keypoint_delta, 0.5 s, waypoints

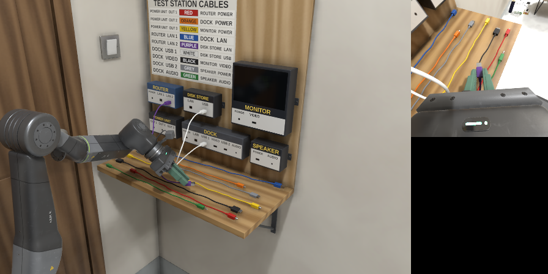R -68 569 1035, 70 71 -10, -14 0 -99, 14. Base. Camera 1426, 0 37 93, 100 0 0

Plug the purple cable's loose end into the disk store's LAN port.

R413381479479500569502500598 B500500500
